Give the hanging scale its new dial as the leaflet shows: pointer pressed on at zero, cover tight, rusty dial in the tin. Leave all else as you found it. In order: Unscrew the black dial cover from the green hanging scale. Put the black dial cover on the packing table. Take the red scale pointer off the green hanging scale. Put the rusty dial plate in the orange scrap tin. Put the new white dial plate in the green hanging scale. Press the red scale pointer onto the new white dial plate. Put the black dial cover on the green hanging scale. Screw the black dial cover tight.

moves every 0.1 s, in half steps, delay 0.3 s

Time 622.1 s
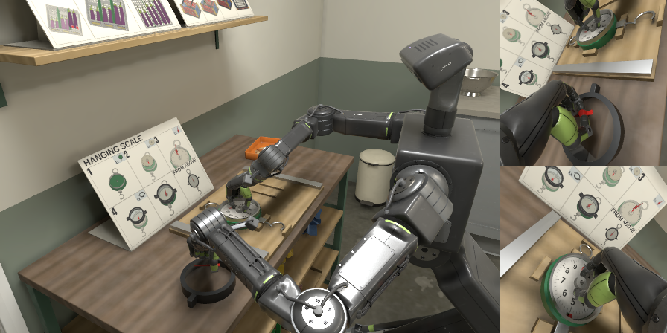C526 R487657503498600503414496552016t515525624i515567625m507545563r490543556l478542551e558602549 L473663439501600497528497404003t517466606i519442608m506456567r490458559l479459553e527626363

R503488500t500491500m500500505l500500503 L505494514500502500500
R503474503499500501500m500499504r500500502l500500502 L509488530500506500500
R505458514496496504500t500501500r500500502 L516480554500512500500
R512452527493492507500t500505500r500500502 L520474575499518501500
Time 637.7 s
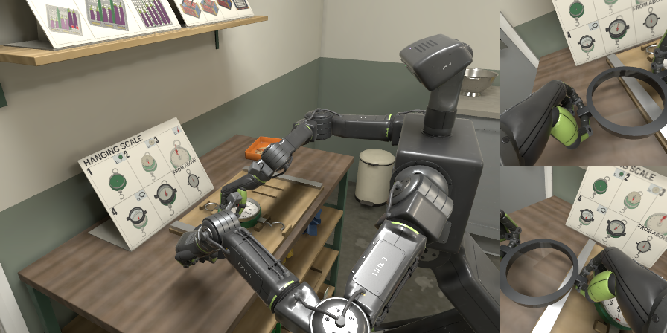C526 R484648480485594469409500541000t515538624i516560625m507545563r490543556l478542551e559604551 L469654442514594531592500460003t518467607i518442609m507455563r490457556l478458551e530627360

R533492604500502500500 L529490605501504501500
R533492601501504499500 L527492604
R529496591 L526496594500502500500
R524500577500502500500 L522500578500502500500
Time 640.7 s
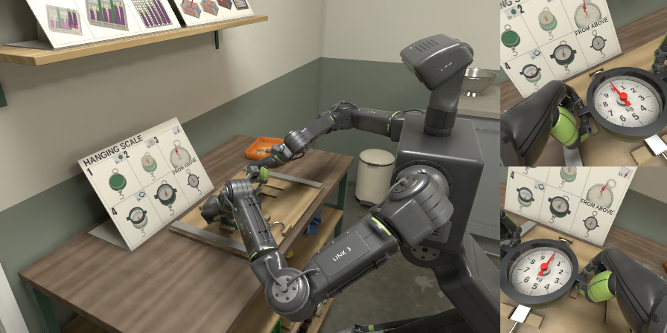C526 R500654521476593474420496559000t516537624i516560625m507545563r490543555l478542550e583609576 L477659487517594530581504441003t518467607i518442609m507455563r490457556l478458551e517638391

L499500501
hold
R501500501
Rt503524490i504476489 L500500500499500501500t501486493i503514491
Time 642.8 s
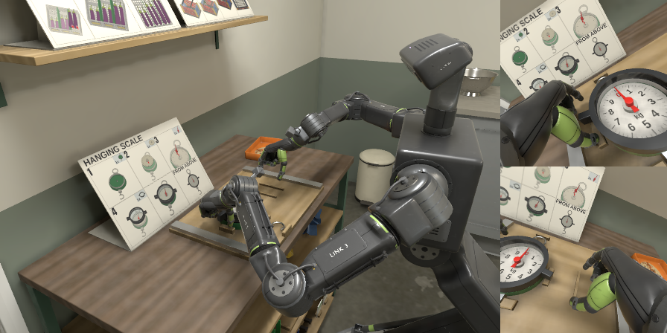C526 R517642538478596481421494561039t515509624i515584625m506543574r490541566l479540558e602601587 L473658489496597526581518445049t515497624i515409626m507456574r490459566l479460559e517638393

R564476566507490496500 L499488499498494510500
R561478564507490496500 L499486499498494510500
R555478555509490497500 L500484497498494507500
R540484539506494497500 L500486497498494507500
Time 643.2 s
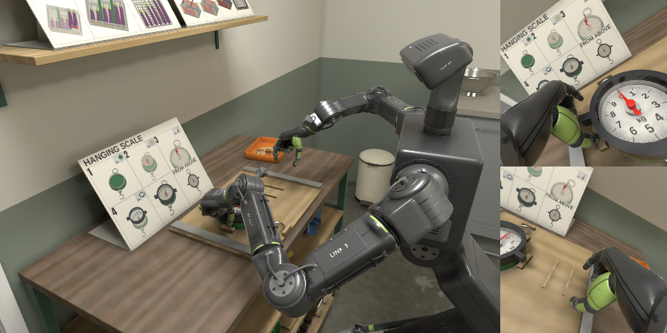C526 R531637553481597485416492554039t515509624i515584625m506543574r490540566l479539559e624599591 L472657489488596524582523448049t516497624i515409626m507456574r490460566l478461560e517639393

R524490525503496497500 L500486497498494507500
R510494510 L500486497498496507500
L500486497500496506500
hold
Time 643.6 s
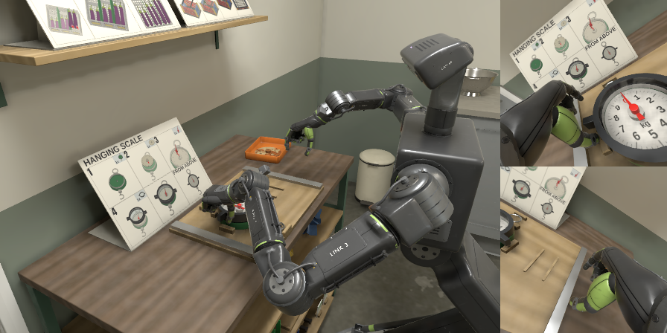C526 R540634562484598489413491549039t515509624i515584625m506543574r490540566l479539559e638598590 L472654489481596523583528452049t516497624i515409626m507456574r490460566l478461560e517639395

hold
hold
hold
hold
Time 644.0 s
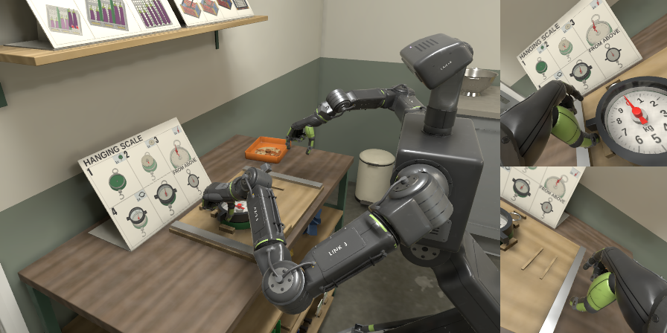C526 R541634563484598489413492549039t515509624i515584625m506543574r490540566l479539559e638598590 L472652489479595522583530453049t516497624i515409626m507456574r490460566l478461560e517639395

R500498497 L500498497
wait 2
L502498496
hold
L499498499
L487496507
L474496516
L460496536
L449496554
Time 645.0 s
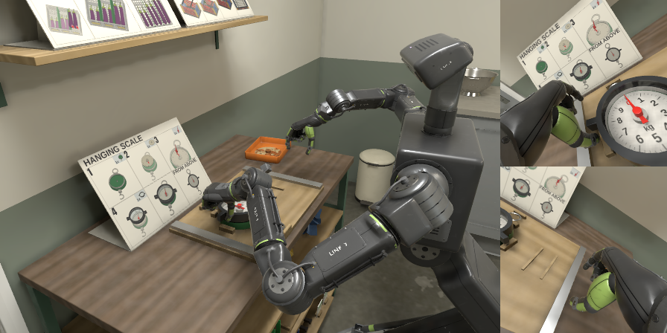C526 R541634563484598489413492549039t515509624i515584625m506543574r490540566l479539559e638598590 L471652489479595522583529453049t515497624i515409626m507456574r490460566l478461560e517638396

L455498571
L470498581t500497501
L491498586e494484580
L511498584t500496501
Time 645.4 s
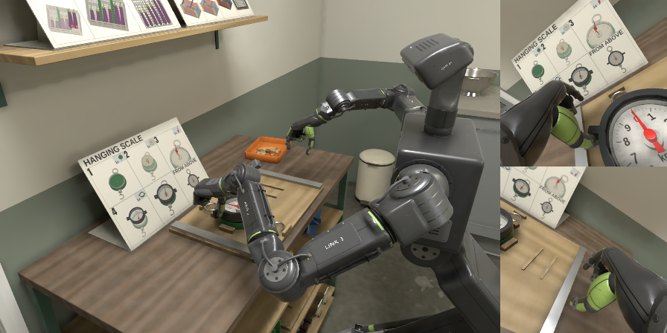C526 R540634563484598489413492549039t515509624i515584625m506543574r490540566l479539559e638598590 L462652499479595522583529453051t515499624i515409626m507456574r490460566l478461560e514636409

L531498578t501496500
L549498572
L567498558t502497500
L577500543500500500500t503499500
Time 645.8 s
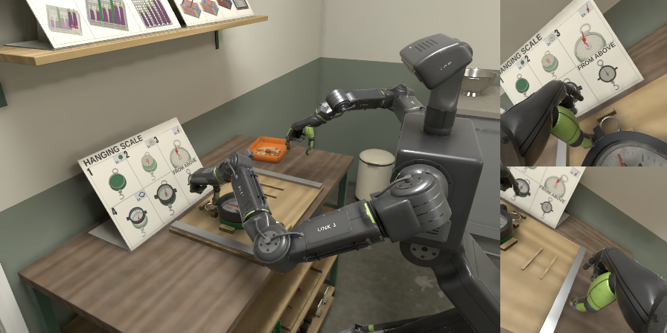C526 R540634563484598489413492549039t515509624i515584625m506543574r490540566l479539559e638598590 L461652518479595522583529453050t513497625i515409626m507456574r490460566l478461560e514634426

L586500523
L589498503t503501500e513518505
L588500482t503502500e509520489
L581500464t502503500e508524476
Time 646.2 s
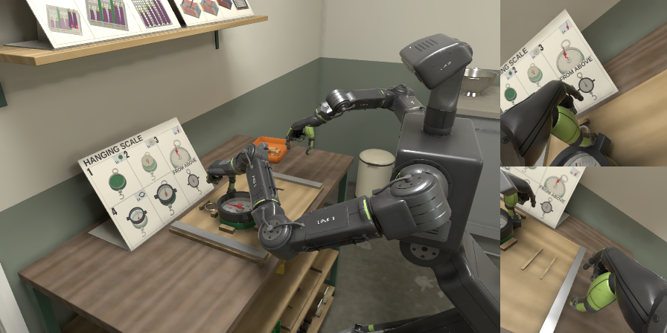C526 R541634563484598489413492549039t515509624i515584625m506543574r490540566l479539559e638598590 L476652529479595522583529453046t514494625i515409626m507456574r490460566l478461560e517637434

L569502445t502504500e506526463
L557500432e504524452
L539500419t500504500e500520439
L522500413t499504499e497514428
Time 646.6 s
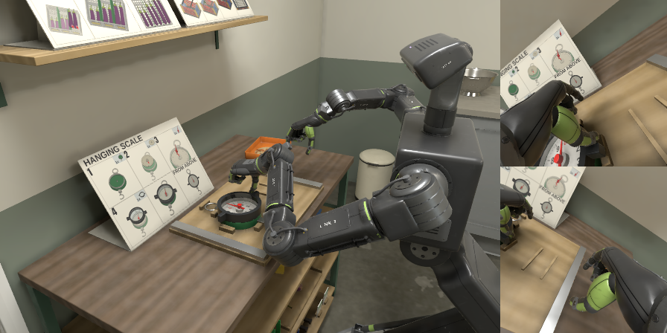C526 R541634563484598489413492549039t515509624i515584625m506543574r490540566l479539559e638598590 L494652525479595522583530453046t516494625i515409626m507456574r490460566l478461560e519642428

L501500411t498504499e498506419
L479500412e499498412
L461500419t497502500e499490415
L446498430
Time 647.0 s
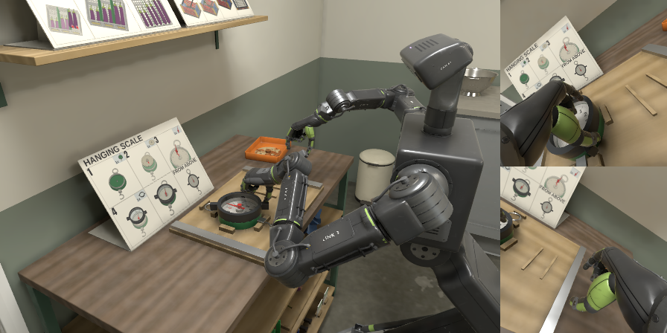C526 R541634563484598489413492549039t515509624i515584625m506543574r490540566l479539559e638598590 L501652507479595522583530453049t518497624i515409626m507456574r490460566l478461560e519645413

L439498448
L439496465t496500500
L447496479
L455498488
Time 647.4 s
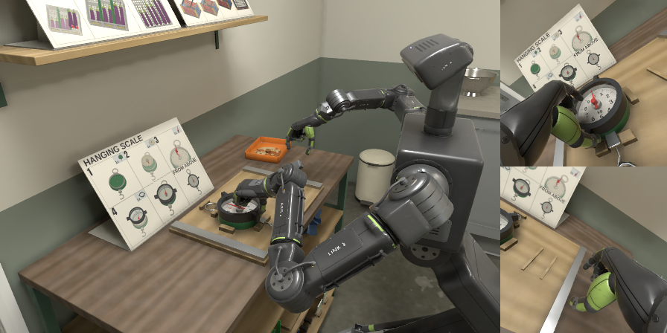C526 R541634563484598489413492549039t515509624i515584625m506543574r490540566l479539559e638598590 L492653491479595522583529453051t517499624i515409626m507456574r490460566l478461560e519643396

L459498495t497498500
L459498498t497497500
L459498503t496495500
L459498506t496493500
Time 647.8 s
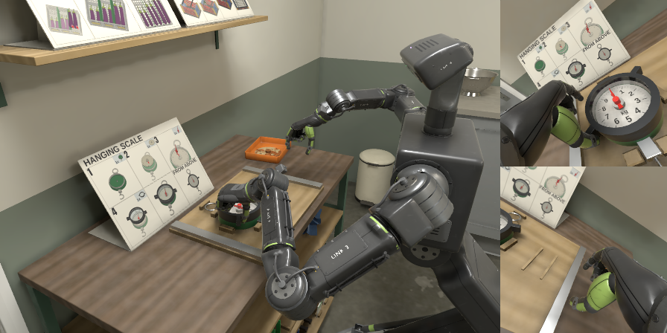C526 R541634563484598489413492549039t515509624i515584625m506543574r490540566l479539559e638598590 L481653488479595522583529453053t516500624i515409626m507456574r490460566l478461560e518640393

L462498509t496490500
L467498509t495488500
L477496505t495487500
Lt495486500
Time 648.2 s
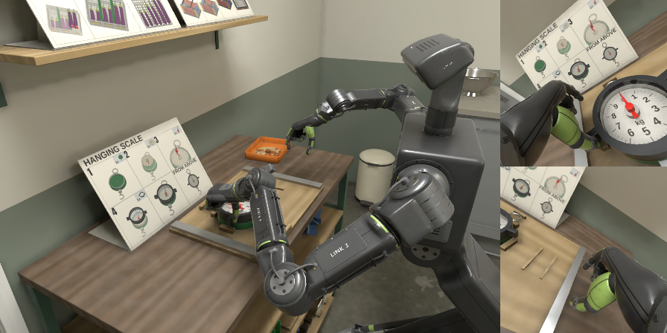C526 R541633563484598489413492549039t515509624i515584625m506543574r490540566l479539559e638598590 L473653489480596522584528453056t516504624i515409626m507456574r490460566l478461560e517639396

Lt495485500
Lt495483500
L492496500t495482500
L503496494t495481500e499494490
L514492486t495480499
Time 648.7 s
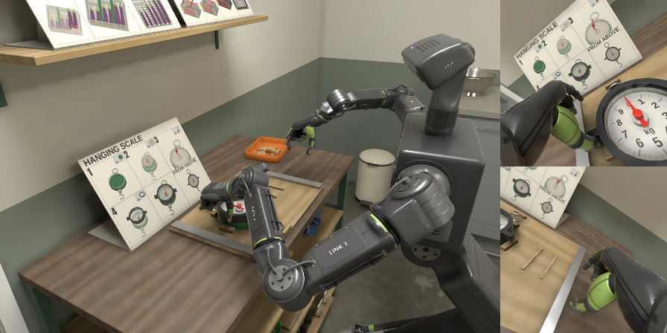C526 R541633563484598489413492549039t515509624i515584625m506543574r490540566l479539559e638598590 L470653490480596522584528453056t516503624i515409626m507456574r490460566l478461560e516639397

L523478475t496481499
L528462468
L522440457
L513426441500500497500t502508502
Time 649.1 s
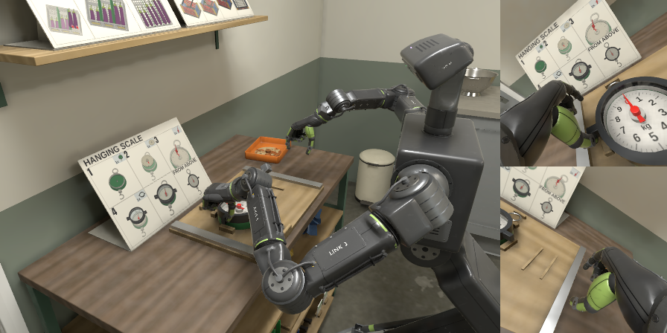C526 R540634563484598489413492549039t515509624i515584625m506543574r490540566l479539559e638598590 L473651487479595522583529453042t512490623i515409626m507456574r490460566l478461560e517638393

L509436422499502493500t503513502
L511456407497502489500t503512501
L511466398497500489500t502506500
L511470398496500487500
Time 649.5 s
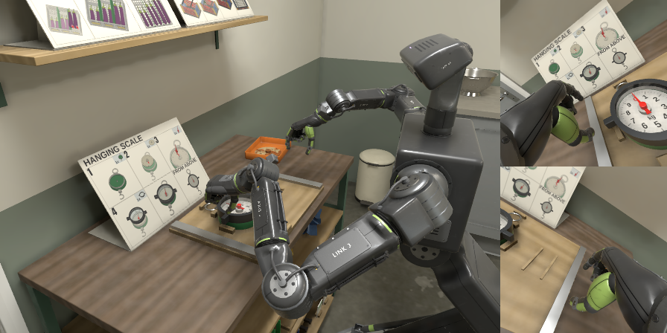C526 R541634563484598489413492549039t515509624i515584625m506543574r490540566l479539559e638598590 L476638475481596522584527453043t513491625i515409626m507456574r490460566l478461560e517631383

L509470403497502486500
R501498499 L509472411499502487500
L509478434497502491500e532460444
L507486458497500494500
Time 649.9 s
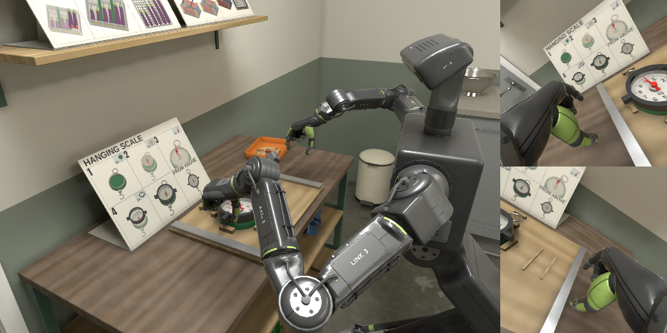C526 R541633563484598489413492549039t515509624i515584625m506543574r490540566l479539559e638598590 L478632453490598520586518452049t515496625i515409626m507456574r490460566l478461560e523623365

L502494482
L500498494
hold
hold
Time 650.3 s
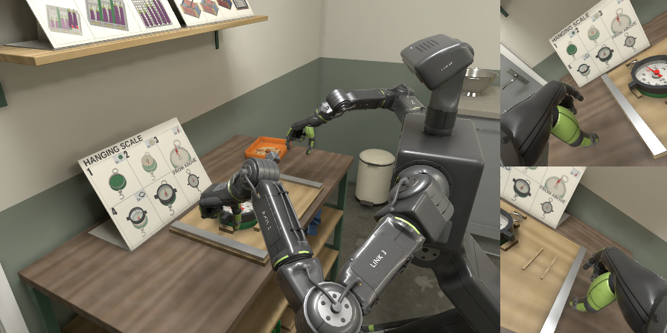C526 R541633562484598489413492549039t515509624i515584625m506543574r490540566l479539559e638598590 L480628443495598519586514451049t515496625i515409626m507456574r490460566l478461560e529617357

hold
hold
hold
hold
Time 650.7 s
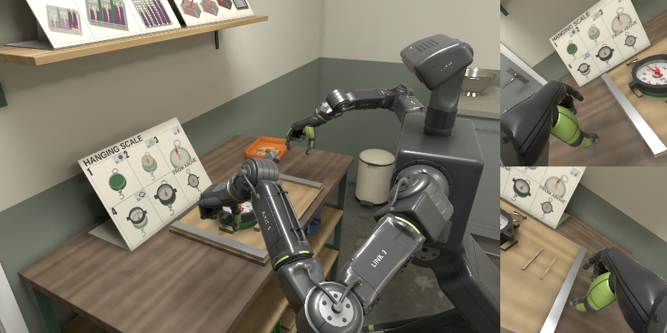C526 R540633562484598489413492549039t515509624i515584625m506543574r490540566l479539559e638598590 L479629443495598519586514451049t515496625i515409626m507456574r490460566l478461560e529617357

hold
hold
hold
hold
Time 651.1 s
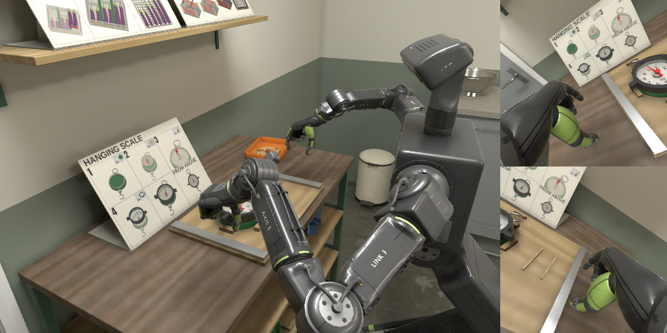C526 R540633562484598489413492549039t515509624i515584625m506543574r490540566l479539559e638598590 L479629443495598519586514451049t515496625i515409626m507456574r490460566l478461560e529617357

done
